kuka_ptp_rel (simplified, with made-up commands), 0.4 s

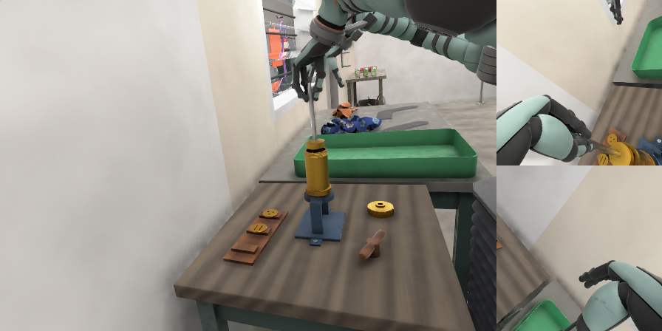R joints 108 91 -68 113 112 -91 78, 540 -278 294, 0 0 -100, 100 0 0, 81, tips 13 -10 103, 18 89 104, 3 90 105. L joints 121 54 -72 101 112 -86 74, 540 19 308, 0 0 -100, -88 48 0, 1, tips 13 -33 104, 18 -45 105, 3 -47 105. Torso joints 150. Camera 459 694 391, 32 -89 -31, -95 -29 -14

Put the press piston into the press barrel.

L: PTP_REL {A1 -1.19, A2 0.08, A3 -0.35, A4 1.22, A5 -1.76, A6 1.03, A7 0.55}
L: GRIP(0.4)
